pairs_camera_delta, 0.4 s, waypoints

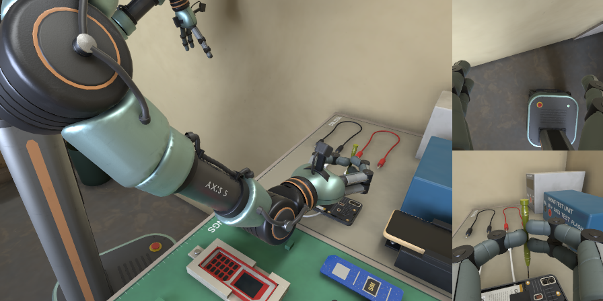R 239 23 569, 78 -31 55, 63 39 -67, 0, tips 0 -10 130, 12 6 131, -12 7 131. L -98 -358 1064, 31 69 65, 54 44 -72, 126, tips 0 75 145, 12 -74 147, -12 -74 147. Base. Camera 398, 0 -86 -51

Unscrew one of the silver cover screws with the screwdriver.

R: position x=-1 y=+1 z=-3 rotation rx=+0.0 ry=+28.5 rz=+17.2 thumb thumb_x=+0 thumb_y=+16 thumb_z=-10 index index_x=+0 index_y=-18 index_z=-15 middle middle_x=+0 middle_y=-19 middle_z=-17 | L: position x=-1 y=+0 z=+1 rotation rx=-0.1 ry=-0.1 rz=+0.2 | base forward=+0 left=+0 turn_left=+0.0
